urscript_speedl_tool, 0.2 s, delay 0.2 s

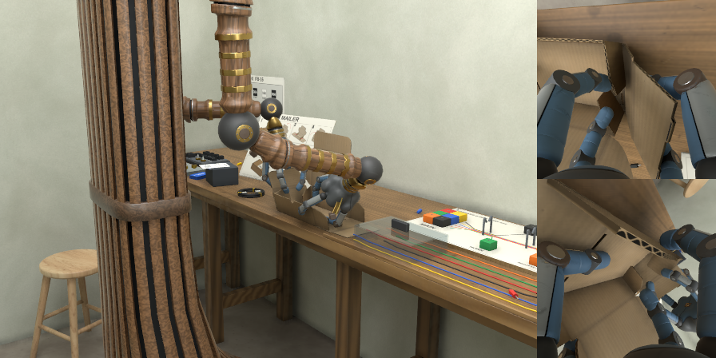R 165 544 1883, -42 58 69, -30 -81 50, 64, tips 0 -42 177, 72 -4 180, 0 42 179, -100 1 177. L 61 523 2057, 20 96 -18, -95 23 20, 54, tips 0 35 179, 36 -2 179, 2 -39 181, -35 0 179. Base. Camera 594, 0 23 97, 100 1 0

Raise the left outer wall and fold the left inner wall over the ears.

speedl(in_tool([0.000, 0.000, 0.000, 0.00, 0.00, 0.00]), a=5) # right
rq_move(138) # right
set_thumb([0.000, -0.007, 0.005]) # right
set_index([-0.009, 0.023, -0.002]) # right
set_middle([0.000, 0.000, 0.000]) # right
set_ring([0.001, 0.006, 0.000]) # right
speedl(in_tool([-0.002, 0.003, 0.085, -0.35, -0.17, 0.03]), a=5) # left
rq_move(190) # left
set_thumb([0.000, 0.000, 0.000]) # left
set_index([-0.006, 0.003, 0.002]) # left
set_middle([0.000, 0.000, 0.000]) # left
set_ring([0.000, 0.000, 0.000]) # left
set_base([0.000, 0.002, 0.00])
